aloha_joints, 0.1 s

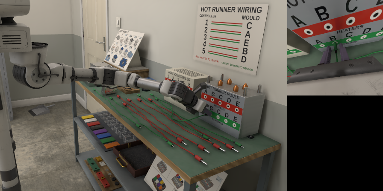R joints -21 79 89 86 154 72 -76, 946 -216 68, 82 3 -58, 2 -100 -2, 27. Torso joints 633. Base. Camera 147 -995 505, 48 82 -32, 87 -50 3
[-0.362, 1.379, 1.561, 1.506, 2.682, 1.249, -1.318, 0.24, 0.633, 0.000, 0.000, 0.000]

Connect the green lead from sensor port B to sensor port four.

[-0.367, 1.384, 1.556, 1.519, 2.675, 1.259, -1.316, 0.24, 0.633, 0.000, 0.000, 0.000]
